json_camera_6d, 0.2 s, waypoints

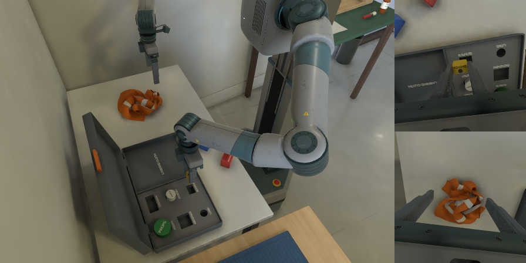R -206 -275 1363, -1 66 75, 34 71 -62, 128. L -26 159 1073, 0 66 75, 37 70 -61, 35. Base. Camera 1005, 1 -66 -75
{"right": {"position": [-0.206, -0.275, 1.363], "rotation": [0.941, -0.248, 0.232, 0.339, 0.706, -0.621], "gripper": 0.128}, "left": {"position": [-0.026, 0.159, 1.073], "rotation": [0.928, -0.277, 0.248, 0.372, 0.698, -0.612], "gripper": 0.035}, "base": [0.000, 0.000, 0.000]}

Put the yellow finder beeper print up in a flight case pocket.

{"right": {"position": [-0.206, -0.275, 1.363], "rotation": [0.944, -0.243, 0.223, 0.330, 0.707, -0.626], "gripper": 0.128}, "left": {"position": [-0.024, 0.193, 1.082], "rotation": [0.922, -0.282, 0.265, 0.386, 0.696, -0.605], "gripper": 0.000}, "base": [0.000, 0.000, -0.001]}
